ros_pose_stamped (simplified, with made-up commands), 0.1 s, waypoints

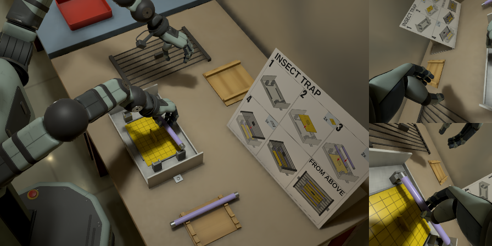R 497 125 63, 4 -9 -100, 76 65 -2, 12, tips 12 25 105, 18 50 105, 3 49 105, -11 46 102. L 533 303 151, -1 0 -100, -100 7 1, 41, tips 12 -13 105, 18 -66 105, 3 -66 105, -11 -66 102. Base. Camera 565 -700 1204, 0 58 -81, 100 1 0
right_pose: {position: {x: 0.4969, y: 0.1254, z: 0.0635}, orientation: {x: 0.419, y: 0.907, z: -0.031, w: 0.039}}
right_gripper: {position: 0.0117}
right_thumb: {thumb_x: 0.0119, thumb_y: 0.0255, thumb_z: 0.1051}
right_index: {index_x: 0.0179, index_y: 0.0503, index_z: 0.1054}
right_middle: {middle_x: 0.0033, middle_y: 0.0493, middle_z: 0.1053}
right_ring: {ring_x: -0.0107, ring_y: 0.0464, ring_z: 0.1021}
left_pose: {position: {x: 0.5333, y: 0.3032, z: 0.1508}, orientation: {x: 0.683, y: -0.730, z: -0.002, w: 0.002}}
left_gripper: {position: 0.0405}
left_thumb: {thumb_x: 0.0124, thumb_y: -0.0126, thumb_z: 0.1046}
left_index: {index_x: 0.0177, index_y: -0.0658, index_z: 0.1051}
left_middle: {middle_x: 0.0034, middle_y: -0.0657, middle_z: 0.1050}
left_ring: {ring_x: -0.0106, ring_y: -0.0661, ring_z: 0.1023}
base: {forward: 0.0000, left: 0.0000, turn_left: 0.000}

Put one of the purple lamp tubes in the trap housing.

right_pose: {position: {x: 0.4959, y: 0.1288, z: 0.0550}, orientation: {x: 0.419, y: 0.907, z: -0.031, w: 0.039}}
right_gripper: {position: 0.0000}
right_thumb: {thumb_x: 0.0119, thumb_y: 0.0355, thumb_z: 0.1022}
right_index: {index_x: 0.0176, index_y: 0.0452, index_z: 0.1038}
right_middle: {middle_x: 0.0034, middle_y: 0.0481, middle_z: 0.1045}
right_ring: {ring_x: -0.0104, ring_y: 0.0442, ring_z: 0.1011}
left_pose: {position: {x: 0.5340, y: 0.3038, z: 0.1512}, orientation: {x: 0.683, y: -0.730, z: -0.002, w: 0.002}}
left_gripper: {position: 0.0410}
left_thumb: {thumb_x: 0.0127, thumb_y: -0.0120, thumb_z: 0.1047}
left_middle: {middle_x: 0.0035, middle_y: -0.0664, middle_z: 0.1052}
left_ring: {ring_x: -0.0105, ring_y: -0.0663, ring_z: 0.1023}
base: {forward: 0.0001, left: -0.0002, turn_left: 0.001}
